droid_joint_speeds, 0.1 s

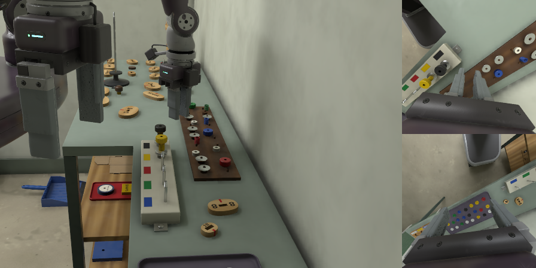R joints 5 -5 19 114 0 51 -5, 353 -215 264, 0 0 -100, 0 100 0, 94. L joints 26 19 28 114 2 20 -59, 343 324 94, 0 -1 -100, 52 86 -1, 23. Torso joints 684. Base. Camera 572 -602 442, -17 91 -39, 98 20 5

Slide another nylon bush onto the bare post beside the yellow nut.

[0.00, 0.00, 0.00, 0.00, 0.00, 0.00, 0.00, 0.00, 0.42, 0.37, -0.08, -0.42, -0.05, 0.20, 1.37, 0.75, 0.000, 0.000, 0.000, 0.00]
